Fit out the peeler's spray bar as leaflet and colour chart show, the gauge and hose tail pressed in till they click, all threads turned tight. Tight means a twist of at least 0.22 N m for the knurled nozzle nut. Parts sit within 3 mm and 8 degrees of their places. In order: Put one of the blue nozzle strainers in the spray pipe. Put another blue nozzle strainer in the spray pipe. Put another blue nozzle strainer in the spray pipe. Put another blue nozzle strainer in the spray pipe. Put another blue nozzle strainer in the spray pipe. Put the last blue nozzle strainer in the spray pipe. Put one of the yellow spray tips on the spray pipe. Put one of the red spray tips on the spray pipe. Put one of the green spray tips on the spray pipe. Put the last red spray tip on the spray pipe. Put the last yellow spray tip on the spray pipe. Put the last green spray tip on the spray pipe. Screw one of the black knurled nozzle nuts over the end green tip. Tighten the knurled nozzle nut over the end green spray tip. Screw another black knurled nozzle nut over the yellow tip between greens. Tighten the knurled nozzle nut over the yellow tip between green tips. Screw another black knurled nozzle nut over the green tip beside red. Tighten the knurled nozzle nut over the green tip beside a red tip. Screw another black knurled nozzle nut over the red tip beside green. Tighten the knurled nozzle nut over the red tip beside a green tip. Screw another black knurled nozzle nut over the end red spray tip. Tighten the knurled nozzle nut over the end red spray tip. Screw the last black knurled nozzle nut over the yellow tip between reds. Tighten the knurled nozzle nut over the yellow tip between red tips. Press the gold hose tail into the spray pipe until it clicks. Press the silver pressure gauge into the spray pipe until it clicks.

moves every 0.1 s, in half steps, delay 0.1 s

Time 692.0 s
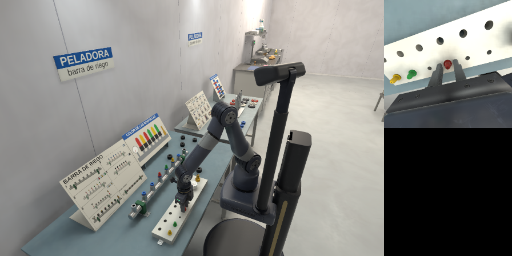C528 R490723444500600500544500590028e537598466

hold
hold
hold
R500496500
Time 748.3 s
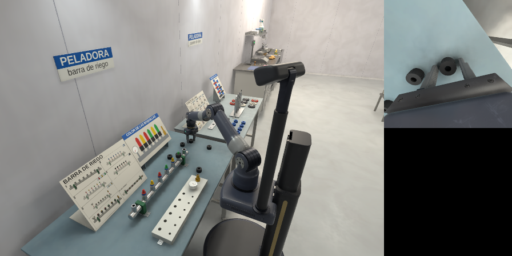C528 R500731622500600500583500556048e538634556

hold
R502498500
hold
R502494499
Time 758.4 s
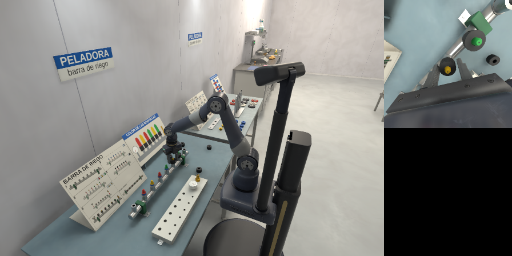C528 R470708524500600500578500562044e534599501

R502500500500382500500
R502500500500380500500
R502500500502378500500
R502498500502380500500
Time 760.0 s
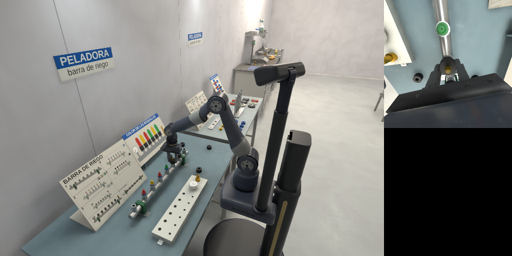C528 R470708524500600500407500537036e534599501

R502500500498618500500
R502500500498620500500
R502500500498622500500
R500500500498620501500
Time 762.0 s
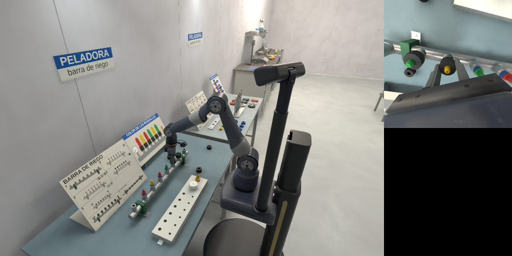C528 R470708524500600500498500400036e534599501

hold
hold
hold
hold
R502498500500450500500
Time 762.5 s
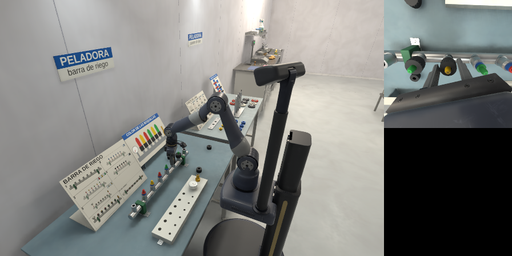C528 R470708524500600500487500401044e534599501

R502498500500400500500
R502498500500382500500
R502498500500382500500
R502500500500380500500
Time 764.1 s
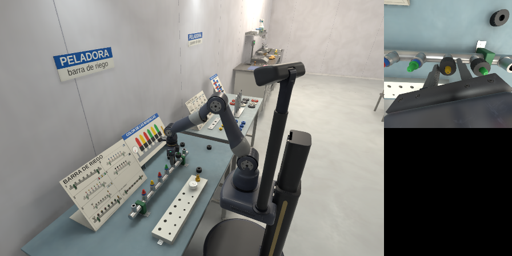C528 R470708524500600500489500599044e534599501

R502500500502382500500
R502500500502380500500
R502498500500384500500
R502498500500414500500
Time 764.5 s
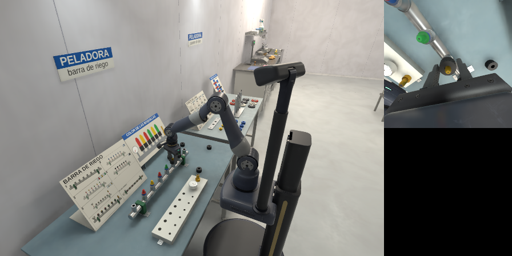C528 R470708524500600500422500563044e534599501

R502500500500446500484
R502500500502476500500
hold
R502498499500500500500
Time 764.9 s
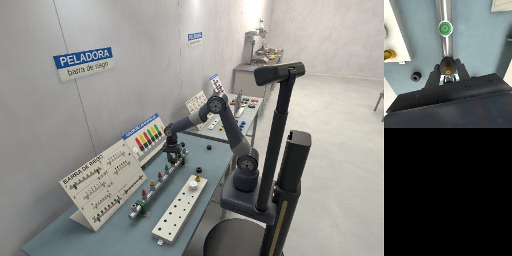C528 R470708524500600500402500522036e534599501

R502498499500508500500
R502498499500550500500
R502498499498594500500
R502498499498616500500
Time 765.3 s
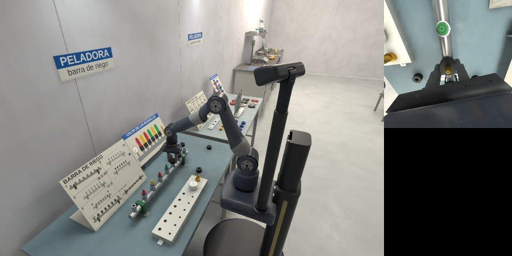C528 R470708524500600500407500536036e534599501

R502498500498620500500
R502498500498622501500
R502498500498620501500
R500498500498620501500
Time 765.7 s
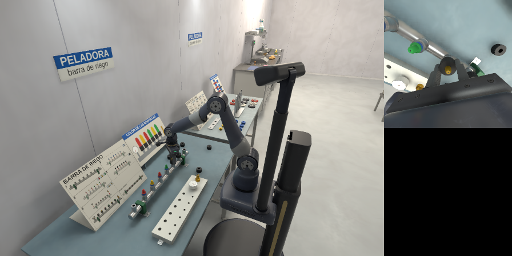C528 R470708524500600501479499598036e534599501

R500498500498622501500
R502498500498620501500
R501498502498620501500
R501498502498620501500
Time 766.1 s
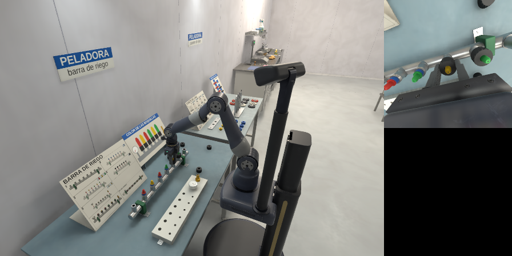C528 R470708523501600501555499584036e534599501

R501498502497622503500
R501498502497618503500
R501498502497620503500
R501498502500622502500
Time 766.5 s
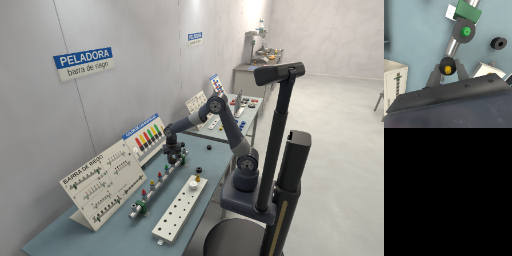C528 R470708523501600500599499511036e533599501

R503498503500620502500
R503498503500618502500
R503498503500620502500
R503498503500620502500
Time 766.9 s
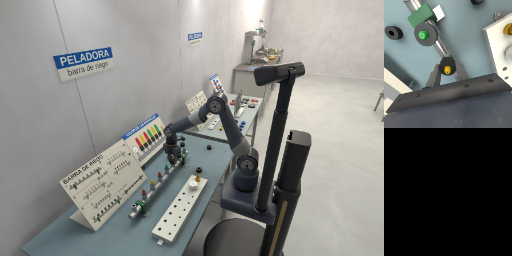C528 R470708523501600500570499429036e533599501

R503498503500616502500
R506498501500586500500
R506498501500554500510
R506498501500524500508
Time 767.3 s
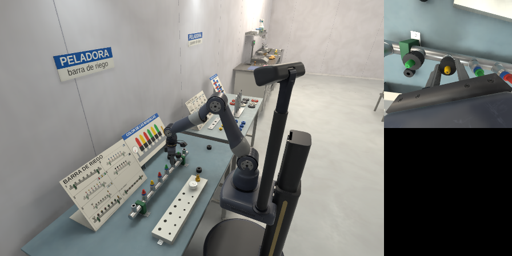C528 R470709524500600500498500400036e533599501

R504498501
hold
hold
hold
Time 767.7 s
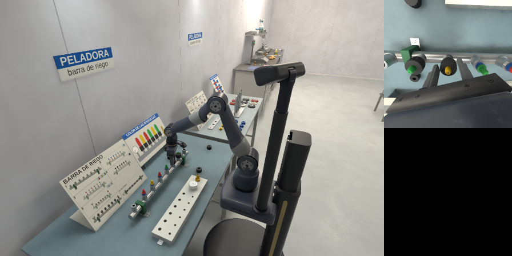C528 R470708524500600500487500401046e534599501

hold
hold
hold
R502498500500452500500
R502498500500402500500
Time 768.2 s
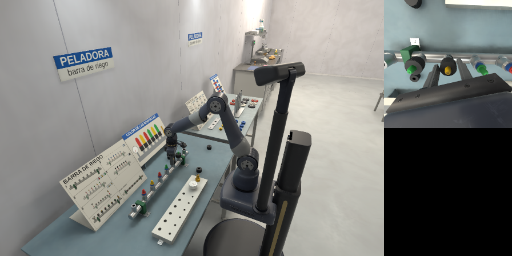C528 R470708524500600500491500400044e534599501

R502498500500382500500
R502500500502382500500
R502500500502382500500
R502498500500382500500
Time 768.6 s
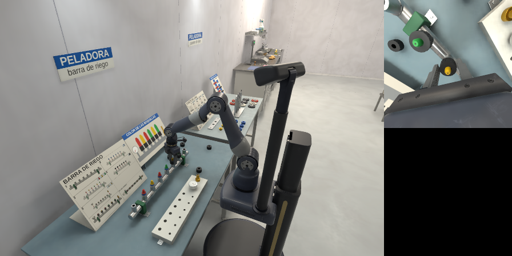C528 R470709524500600501571500429044e534599501

R502498500500382500500
R502498500500380500500
R502498500500380500500
R502500500502382500500
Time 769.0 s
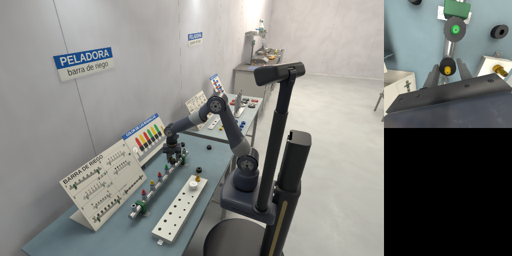C528 R470708524500600500598500521044e534599502

R502500500502380500500
R500498498500380500500
R502498500500382500500
R502500500502382500500
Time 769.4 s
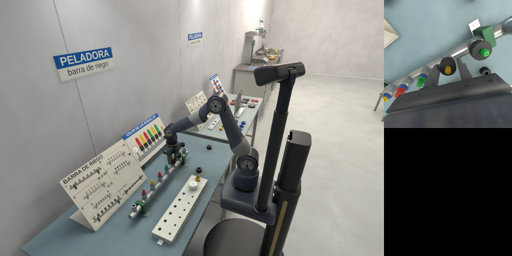C528 R470708524500600500544500590044e534599501

R502500500502382500500
R502498500500378500500
R502498500500380500500
R502498500502380500500
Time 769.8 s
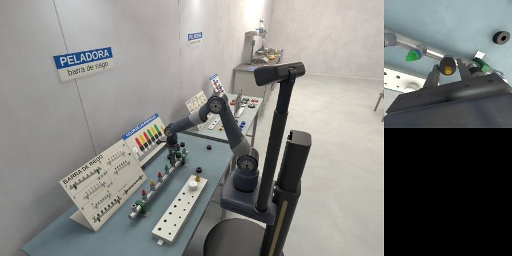C528 R470708524500600500468500595044e534599502

R502500500502382500500
R502500500502382500500
R502500500502382500500
R502498500502386500500
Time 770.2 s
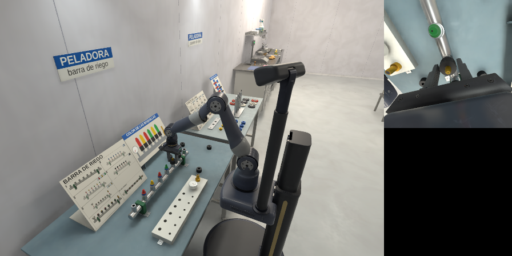C528 R470709524500600500403500524044e534599501

R502498500500416500500
R502498500500448500484
R502498500500474500500
hold
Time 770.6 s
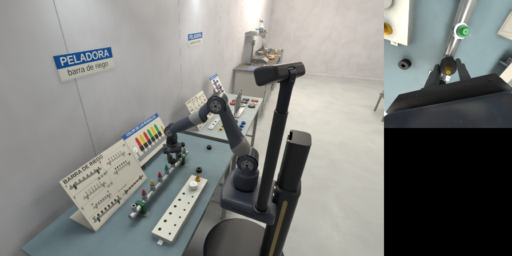C528 R470708524500600500402500481037e534599502

hold
R502498499500510500500
R502498499500550500500
R502500499500594500490
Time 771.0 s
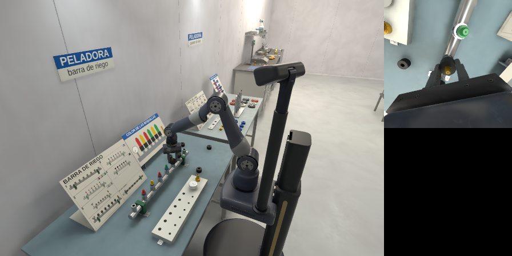C528 R470708524500600500401500487036e534599502

R502500499498616500500
R502500499498618500500
R502500499498620500500
R502500500498622500500
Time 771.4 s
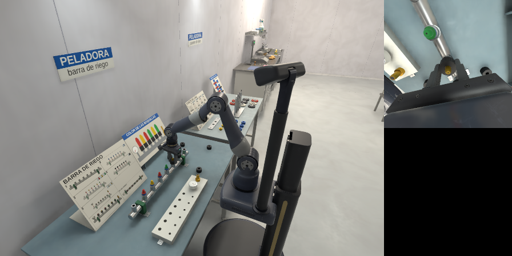C528 R470708524500600501432500574035e534599501

R502500500498620501500
R502500500498620501500
R500500500498620501500
R500500500498622501500
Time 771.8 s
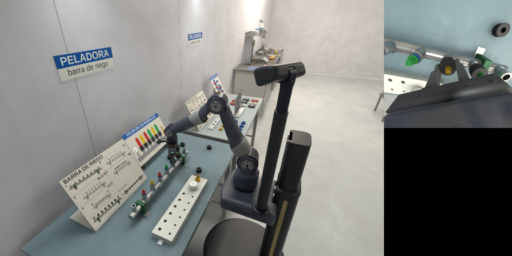C528 R470709524500600501504499600035e534599501

R500500500498618501500
R501498502498620501500
R501500502498620501500
R501500502498622501500
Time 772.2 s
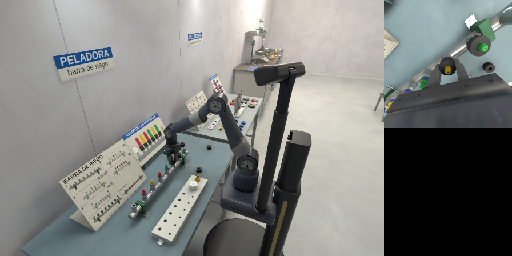C528 R470709523501600501580499560035e533599501

R501500502498620501500
R501498502500620502500
R503498503500620502500
R503498503500620502500
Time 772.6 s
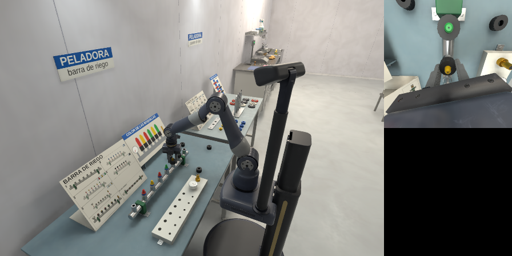C528 R470709523501600500597499474035e533599501

R503498503500600502500
R503498503500578502500
R503498503500558502500
R504498501500542500500
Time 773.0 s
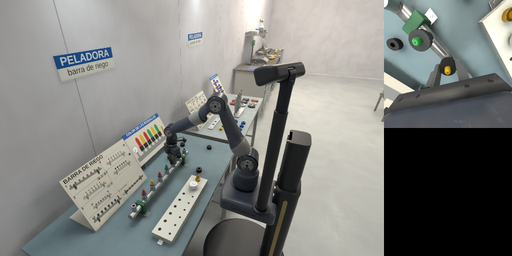C528 R470709524500600500560500420036e533599502

R502498500500524500500
hold
hold
R500498500500502500518
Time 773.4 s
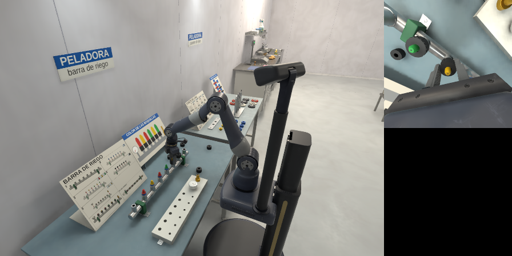C528 R470709524500600500549500413036e534599502

hold
hold
hold
R502496500
